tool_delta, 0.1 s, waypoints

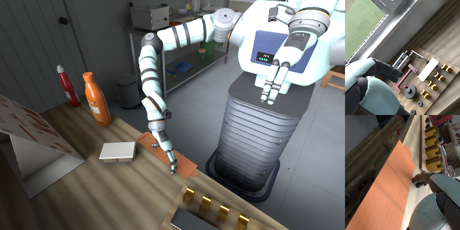R -47 538 412, -24 95 -17, 56 -1 -83, 81, tips 12 -31 89, 16 110 90, 3 111 91. L 217 207 346, 0 100 0, 61 0 80, 81, tips 13 10 103, 18 -89 104, 3 -90 105. Camera 1258, -1 63 78, 100 2 0

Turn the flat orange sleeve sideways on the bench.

R507518502498500496500t504500500i505498502m500500500 L499499501500500500500
